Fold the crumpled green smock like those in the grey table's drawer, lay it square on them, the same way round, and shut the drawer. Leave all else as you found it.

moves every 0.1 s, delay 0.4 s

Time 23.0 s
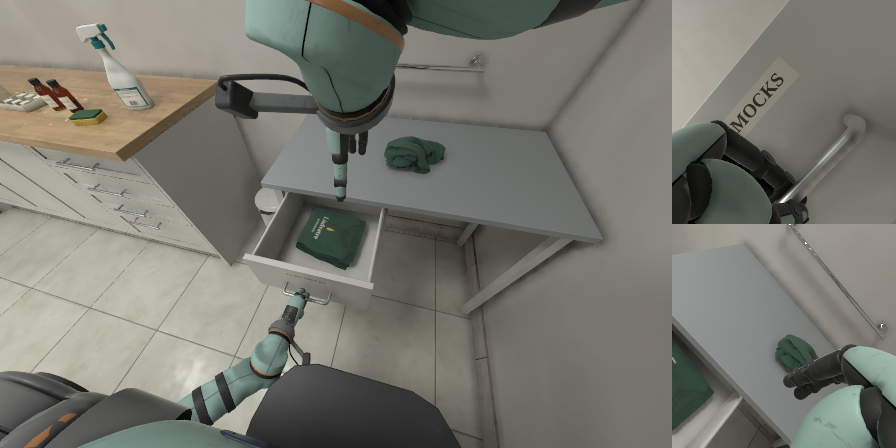C552 R501549310500600500524500597081t513490603i518589604m503590605e566490265 L469665306515581557479559422000t513464603i517455605m505457605e403615221 E514543

L501494489
L501494489
L501494489
L501494490
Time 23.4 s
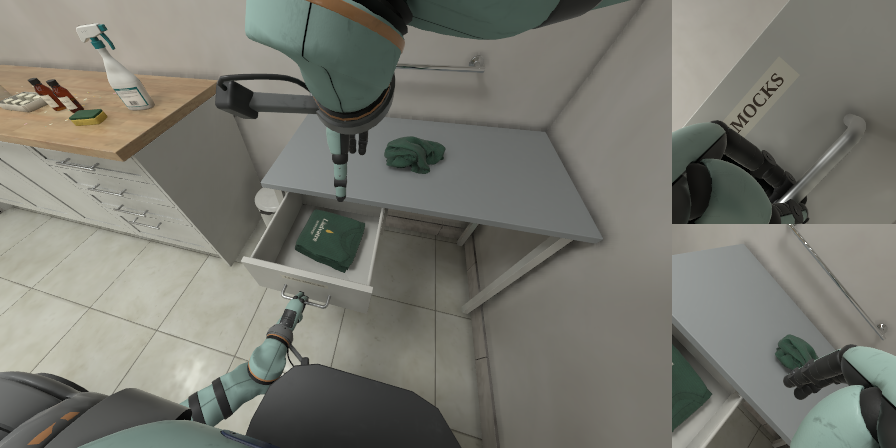C552 R501549310500600500524500597081t513490603i518589604m503590605e566490265 L468665304515581557479559422000t512464603i517455605m505457605e402615219 E514543

L502493490
L502494490
L501494490
L502494491
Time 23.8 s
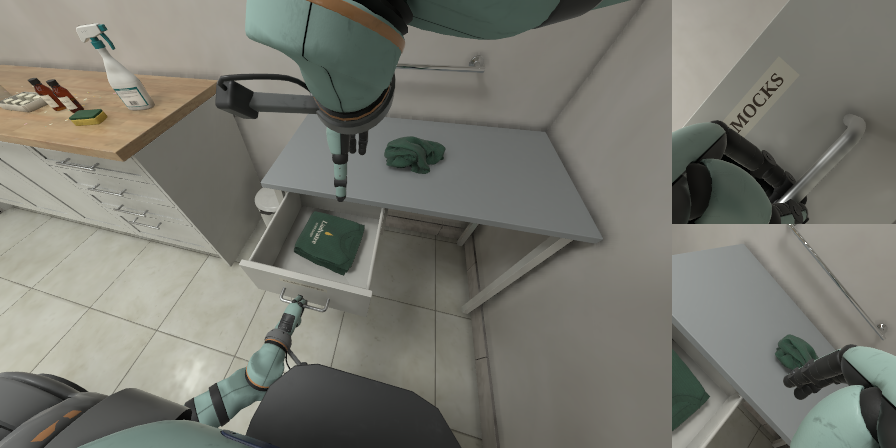C552 R501549310500600500524500597081t513490603i518589604m503590605e566490265 L468665301515581557479559422000t512464603i517455605m505457605e402614217 E514543

hold
hold
hold
L504493498
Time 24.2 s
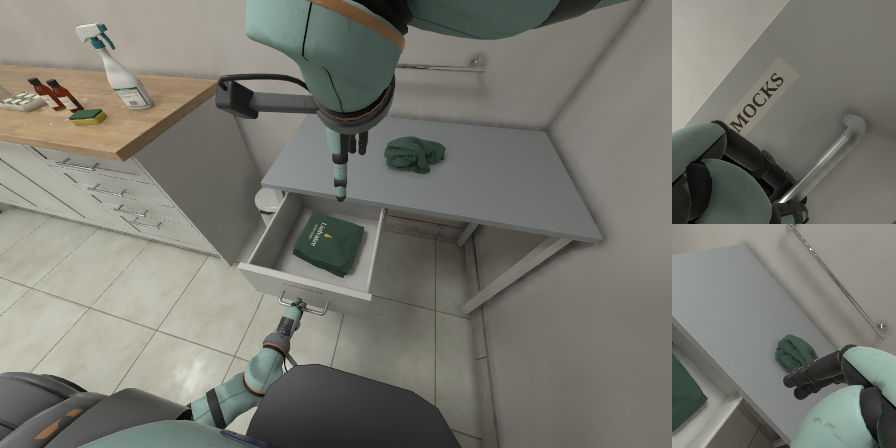C552 R501549310500600500524500597081t513490603i518589604m503590605e566490265 L467665299515581557479559422000t512464603i517455605m505457605e401613215 E514543

L504493501500500500500
L505493504499499500500
L505494507
L506494514
L507494520
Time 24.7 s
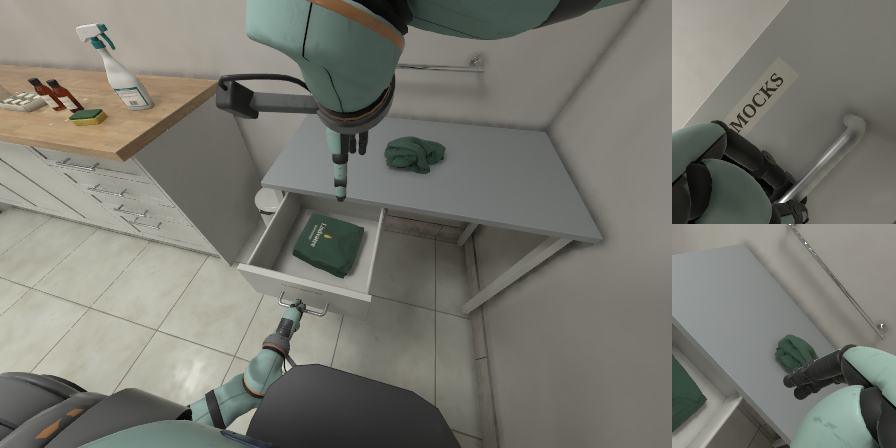C552 R501549310500600500524500597081t513490603i518589604m503590605e566490265 L467665299515581557479558422000t512464603i517456605m504458605e401613215 E514543

L508495523500499500500m500504497
L508495523
L507495522
L507495522
